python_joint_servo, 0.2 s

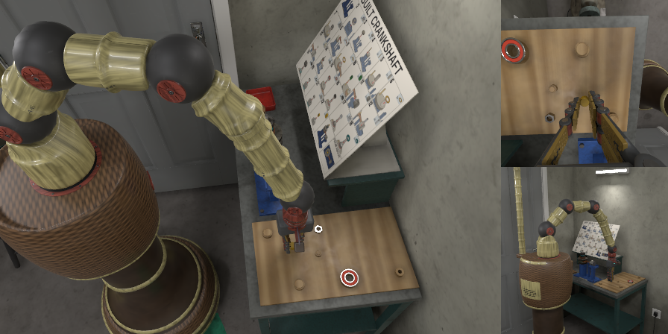R joints 33 44 37 75 0 24 -107, 522 -320 54, -1 1 -100, -96 29 1, 18. Torso joints 375. Base. Camera 302 -709 1096, 17 55 -82, 92 -39 -7
arm.servo_j([0.578, 0.776, 0.646, 1.314, 0.008, 0.413, -1.863])
arm.gripper.move(0.018)
torso.move(0.375)
base.move(0.000, 0.000, 0.000)

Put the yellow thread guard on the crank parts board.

arm.servo_j([0.578, 0.806, 0.650, 1.294, 0.003, 0.397, -1.858])
arm.gripper.move(0.012)
